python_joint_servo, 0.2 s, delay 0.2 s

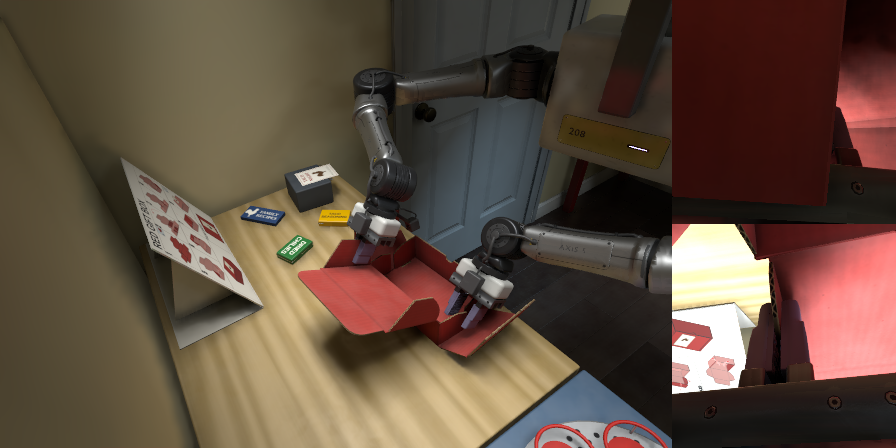R joints 89 44 -99 100 56 -66 71, 631 -231 116, 55 -4 -83, 9 100 1, 2. L joints 85 14 -107 99 43 -71 94, 563 -21 45, 61 -6 -79, 9 100 -1, 32. Torso joints 396. Base. Camera 1030 242 694, -47 -63 -62, -75 65 -10
right.servo_j([1.553, 0.770, -1.731, 1.750, 0.974, -1.156, 1.243])
right.gripper.move(0.002)
left.servo_j([1.484, 0.248, -1.873, 1.730, 0.744, -1.236, 1.647])
left.gripper.move(0.032)
torso.move(0.396)
base.move(0.000, 0.000, 0.000)

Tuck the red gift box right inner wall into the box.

right.servo_j([1.538, 0.769, -1.741, 1.753, 0.961, -1.149, 1.252])
right.gripper.move(0.000)
left.servo_j([1.475, 0.250, -1.883, 1.739, 0.717, -1.239, 1.665])
left.gripper.move(0.000)
torso.move(0.395)
